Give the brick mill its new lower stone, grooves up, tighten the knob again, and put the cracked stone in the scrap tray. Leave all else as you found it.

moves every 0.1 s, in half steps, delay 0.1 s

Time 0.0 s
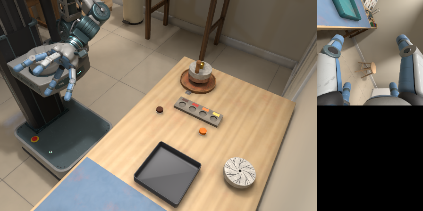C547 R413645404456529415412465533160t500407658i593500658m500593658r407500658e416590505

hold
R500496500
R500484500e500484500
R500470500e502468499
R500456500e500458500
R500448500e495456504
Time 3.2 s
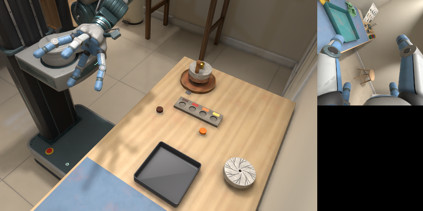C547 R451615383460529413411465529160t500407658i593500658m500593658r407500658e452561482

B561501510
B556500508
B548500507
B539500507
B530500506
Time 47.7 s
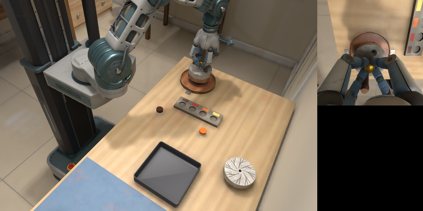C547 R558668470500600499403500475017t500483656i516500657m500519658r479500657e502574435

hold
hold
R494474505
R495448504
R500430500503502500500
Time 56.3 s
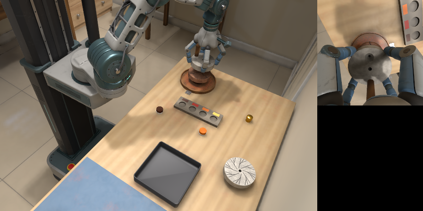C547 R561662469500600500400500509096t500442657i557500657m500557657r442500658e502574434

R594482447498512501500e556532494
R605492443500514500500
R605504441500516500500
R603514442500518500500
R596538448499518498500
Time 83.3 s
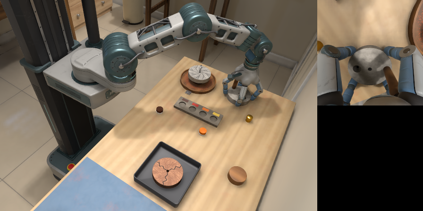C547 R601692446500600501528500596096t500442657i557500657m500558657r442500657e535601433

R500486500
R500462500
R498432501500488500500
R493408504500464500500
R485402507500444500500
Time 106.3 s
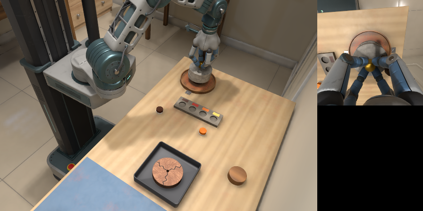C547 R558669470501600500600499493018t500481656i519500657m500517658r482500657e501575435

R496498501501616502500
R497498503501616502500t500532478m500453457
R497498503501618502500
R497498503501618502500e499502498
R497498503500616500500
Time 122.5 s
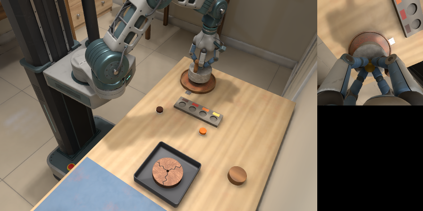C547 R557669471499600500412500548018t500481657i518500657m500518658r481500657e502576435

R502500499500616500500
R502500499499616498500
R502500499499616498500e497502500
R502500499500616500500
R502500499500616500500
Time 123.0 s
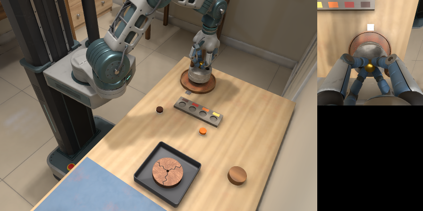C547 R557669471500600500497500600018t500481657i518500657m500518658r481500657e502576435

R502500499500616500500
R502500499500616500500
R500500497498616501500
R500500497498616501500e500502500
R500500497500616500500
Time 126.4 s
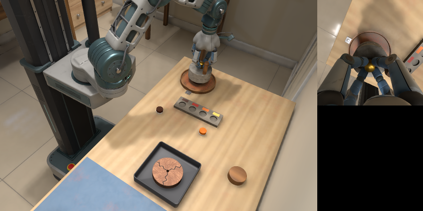C547 R558670470500600499429500430020t500480657i519500658m500519658r480500657e502574436

R500502500500484500500t500495500i505500500m500504500r495500500
R499502498500446500500t500490499i511500499m500511499r490500499
R500500500500406500500t500492500
R500500500500386500500i505500500m500506500r495500500
R500500500501382502500t500500501m500501500r499500500
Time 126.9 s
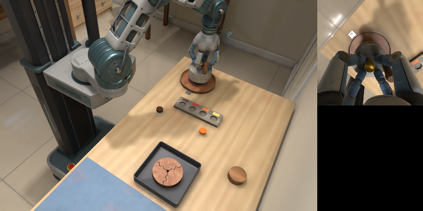C547 R558670470501600499469500405041t500470657i530500657m500530657r470500657e502574436

R499500498501382502500e496506493
R502500499500380500500
R503500500500380500500
R503500503500380500500
R503500503500380500500m500499500
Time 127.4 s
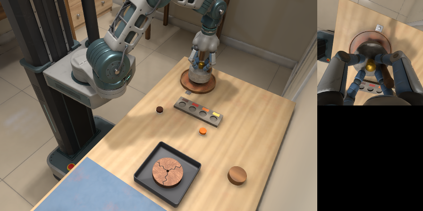C547 R557670470500600500569500428040t500471658i530500658m500530658r470500657e502575435

R501500502500380500500
R501500502500380500500
R500500503500380500500
R500500506500380500500e501508502
R498500504500388500500
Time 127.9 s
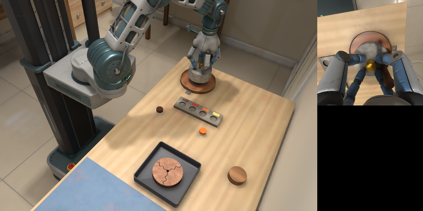C547 R558670470500600501593500538041t500471658i530500658m500530658r470500657e502575435

R497500503500428500500m500498499
R497500503498472501500
hold
hold
hold
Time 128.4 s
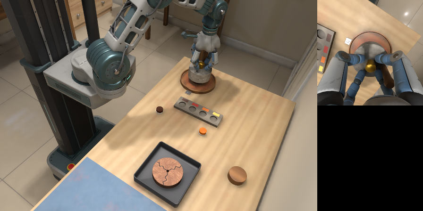C547 R558670470499600500576500565040t500471658i530500658m500530657r470500657e502576435

Rt500506500i495500500m500495500r504500501
Rr504500500
Rt500506500i495500500m500495500r505500500
Rt500506500i495500500m500494500r505500500
Rt500506500i495500500m500494500r505500500
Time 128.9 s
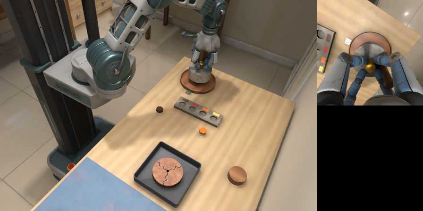C547 R558670470499600500576500565029t500478658i524500658m500527658r475500657e502576435

Rt500504500i495500500m500493499r505500500
Rt500500499i494500500m500493499r505500500
Ri500500499m500493499r505500500
Rt500503499i497500499m500498499r501500500
Rt500517493i478500488m500479489r520500489
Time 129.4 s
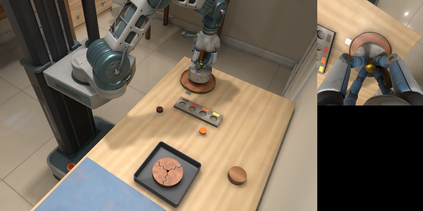C547 R558670470499600500576500565023t500479658i522500658m500522659r480500658e502576435

Rt500529483i460500472m500462473r537500473
Rt500535474i451500457m500451457r547500458
R500500500502522499500t500534475i452500458m500452459r546500460
R500498500500566497500
R501498502499598498500t500533476
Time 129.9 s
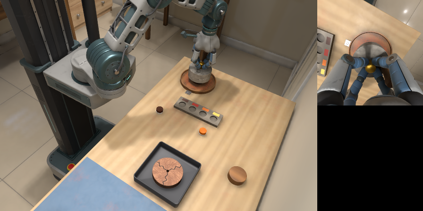C547 R557670470500600501588500547018t500483657i519500657m500520657r482500657e502575435

R501498502500608500500
R503498500500608500500
R502498499500608500500e497502497
R502498499500610500500
R502498499502612499500
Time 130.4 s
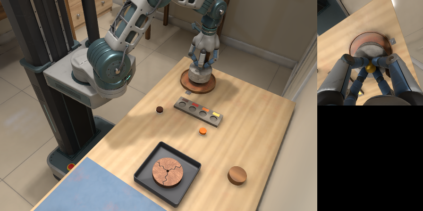C547 R557670471500600500588500453018t500483657i519500657m500520657r482500657e502575435

R502498499500612500500
R502498499500610500500
R503498497500610500500
R502498496500610500500
R502498496500588500500e500506497
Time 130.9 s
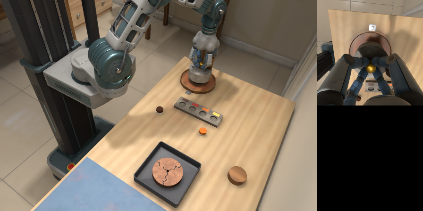C547 R557670471500600500510500401018t500483656i519500657m500520657r482500656e502574436

R502498496500548500500
hold
Rt500532478m500452458r546500460
hold
Rt500525485i461500472m500460471r537500472
Rt500509496i485500493m500485493r514500493
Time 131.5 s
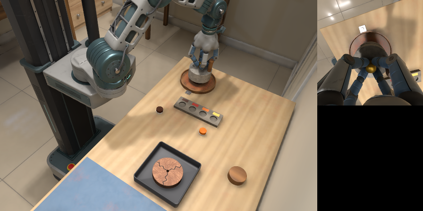C547 R557670471500600499492499400018t500484656i519500657m500521657r482500657e502575436

Rt500499500i501500500m500501500r499500500
Rt500497500i503500500m500503500r497500500
Rt500495499i505500499m500504499r496500499
Rt500482500i517500499m500516499r483500500
Rt500469500i532500499m500526500r472500500
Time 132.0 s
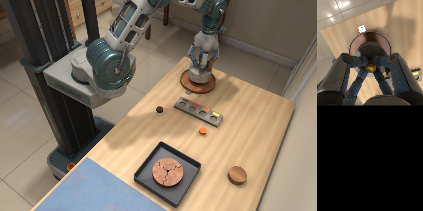C547 R558670471500600500489500401044t500469657i530500657m500532657r470500657e502575436

Rt500464501i547500497m500534500r465500501
Rt500472500i547500494m500528500r471500500
Rt500485500i525500498
Ri501500502
Ri490500504
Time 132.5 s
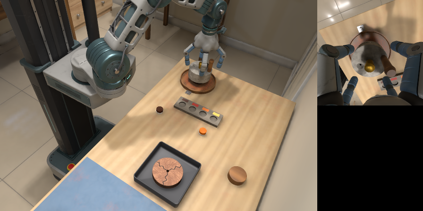C547 R558670470500600500489500401109t500436657i574500655m500564658r437500657e502575435

hold
Ri495500501
R500496500
R500474500
R500446500502500499500
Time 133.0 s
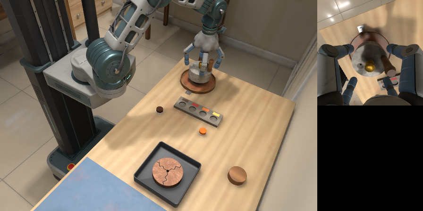C547 R558668470500600500489500401110t500435657i565500657m500565658r436500657e502575435

R499420498505500493500
R495404497509500486500
R485402492517500474500
R477410486524500463500
R463422476527500458500
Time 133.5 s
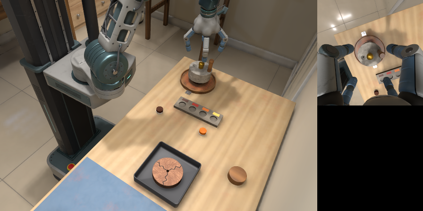C547 R556645469519598511490513401110t500435657i565500657m500565658r436500657e484565424

R455432473525500459500
R455448476521500469500
R463466479513500481500
R480484489506500492500
hold
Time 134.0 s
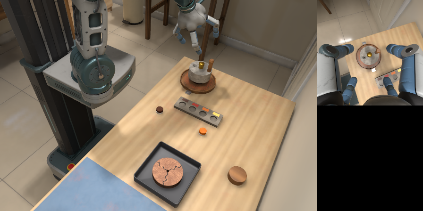C547 R546633464542587526496530405110t500435657i565500657m500565658r436500657e460560410

R500500500
hold
hold
hold
hold
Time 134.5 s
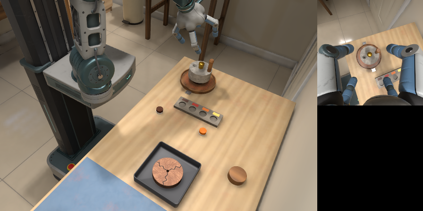C547 R546633464542587526496530405110t500435657i565500657m500565658r436500657e460560410

hold
hold
hold
hold
hold
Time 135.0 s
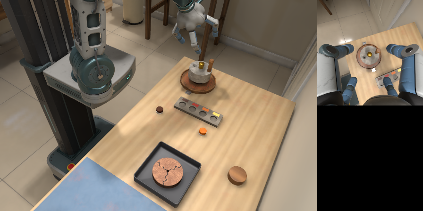C547 R546633464542587526496530405110t500435657i565500657m500565658r436500657e460560410

done
